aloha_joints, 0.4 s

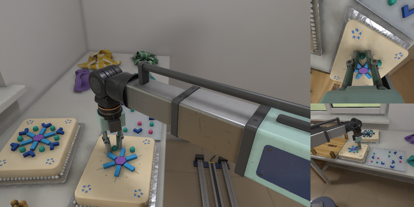R joints -20 86 109 109 0 -86 25, 685 233 65, 0 0 -100, -9 -100 0, 22. Torso joints 698. Base. Camera 208 379 538, 72 -44 -54, -51 -86 3
[-0.354, 1.505, 0.109, 0.109, -0.005, -1.504, 0.439, 0.23, 0.698, 0.000, 0.000, 0.000]

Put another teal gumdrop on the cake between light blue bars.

[-0.352, 1.530, 0.109, 0.109, -0.005, -1.530, 0.437, 0.23, 0.698, 0.000, 0.000, 0.000]
